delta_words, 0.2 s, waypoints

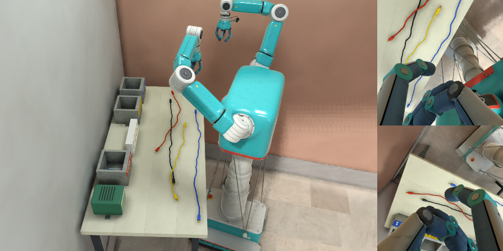R 231 925 1778, 0 100 0, -33 0 -95, 0, tips 0 23 80, 17 0 123, 0 -5 97, -17 0 123. L 50 943 1453, 0 100 0, 33 0 95, 0, tips 0 -23 80, 17 0 123, 0 6 96, -17 0 123. Base. Camera 1373, 2 67 74, 100 -3 0

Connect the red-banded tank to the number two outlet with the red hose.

R right 2 near 1 tipaway 0t500501505i500500500m500492488r500500500 L right 2 up 1 near 1 tipaway 0t500500505i500500500m500508487r500500500 B501498518
